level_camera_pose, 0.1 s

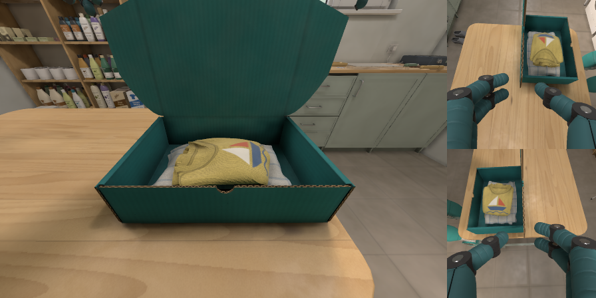R 235 -75 331, -65 76 0, -1 -1 100, 34, tips 0 -26 146, 12 25 147, -12 25 147. L -234 -66 334, 64 77 0, 0 0 -100, 34, tips 0 26 145, 12 -25 147, -12 -25 147. Base. Head 0 34. Camera 217, 0 57 82, 100 0 0
R559481333435576500499499600034t500500500i500500500m500500500 L442483334564577500500500400034t500500500i500500500m500500500 B500500500 E500500

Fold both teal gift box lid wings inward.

R559482333435576500500499600030t500504500i500496500m500496500 L442484334564577500500500400030t500496500i500504500m500504500
